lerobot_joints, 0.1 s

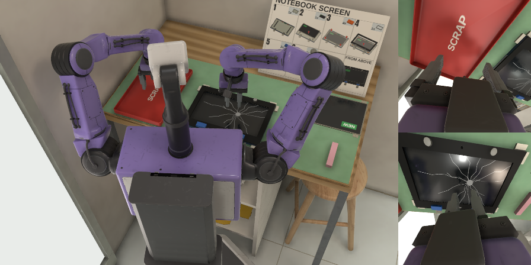R joints 155 29 39 121 -22 -74 75, 400 -132 90, 0 0 -100, -1 -100 0, 30. L joints 156 13 25 106 -5 -70 51, 470 149 95, 0 0 -100, 0 -100 0, 94. Torso joints 637. Base. Camera -644 -167 1228, 62 10 -78, 9 -99 -6
{"right_j1.pos": 155.1, "right_j2.pos": 28.5, "right_j3.pos": 39.0, "right_j4.pos": 120.7, "right_j5.pos": -21.8, "right_j6.pos": -74.1, "right_j7.pos": 74.9, "right_grip.pos": 32, "left_j1.pos": 156.2, "left_j2.pos": 12.8, "left_j3.pos": 25.0, "left_j4.pos": 105.9, "left_j5.pos": -5.3, "left_j6.pos": -69.7, "left_j7.pos": 51.3, "left_grip.pos": 100, "t1.pos": 636.8, "forward.pos": 0.0, "left.pos": 0.0, "turn_left.pos": 0.0}

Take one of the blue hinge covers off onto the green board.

{"right_j1.pos": 155.1, "right_j2.pos": 28.5, "right_j3.pos": 38.9, "right_j4.pos": 120.9, "right_j5.pos": -21.9, "right_j6.pos": -74.0, "right_j7.pos": 74.9, "right_grip.pos": 32, "left_j1.pos": 156.3, "left_j2.pos": 12.7, "left_j3.pos": 25.0, "left_j4.pos": 105.9, "left_j5.pos": -5.3, "left_j6.pos": -69.7, "left_j7.pos": 51.4, "left_grip.pos": 100, "t1.pos": 636.8, "forward.pos": 0.6, "left.pos": 0.0, "turn_left.pos": -6.4}
